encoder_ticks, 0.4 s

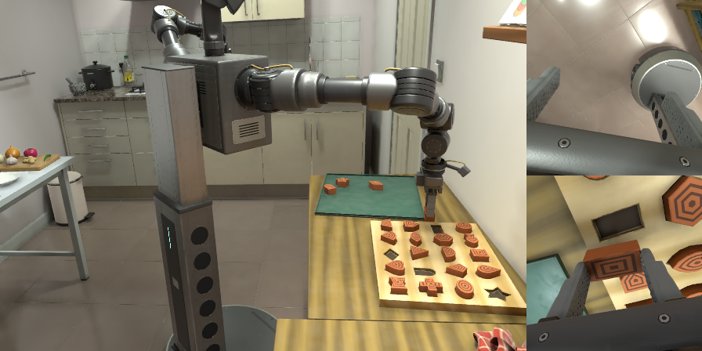R joints 97 66 -122 93 -64 2 -13, 450 -533 863, 0 1 -100, -78 -63 0, 54. L joints -12 123 7 118 -68 25 129, 371 517 1097, 0 0 -100, 0 -100 0, 110. Torso joints 759. Base. Camera -652 -1256 1433, 53 78 -34, 81 -58 -5
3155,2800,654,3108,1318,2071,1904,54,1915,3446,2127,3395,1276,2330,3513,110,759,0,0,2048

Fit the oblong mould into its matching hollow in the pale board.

3148,2794,624,3037,1356,2098,1787,44,1916,3446,2127,3395,1276,2331,3513,110,758,0,0,2048
